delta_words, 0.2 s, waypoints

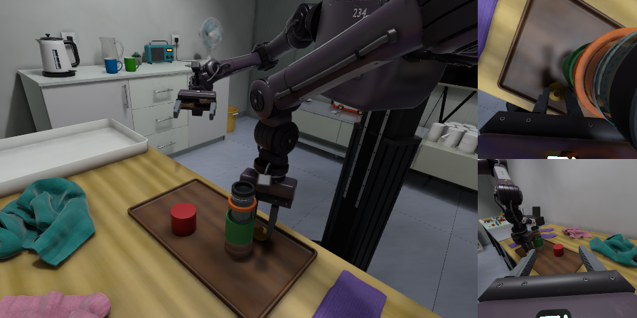R -107 234 703, 3 14 -99, -100 0 -3, 85. L 76 394 448, -4 99 -12, -94 0 34, 31. Base. Camera 427, 3 46 89, 100 -7 0

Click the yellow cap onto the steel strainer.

R right 0 L down 4 away 1 tipaway 0 B500500500
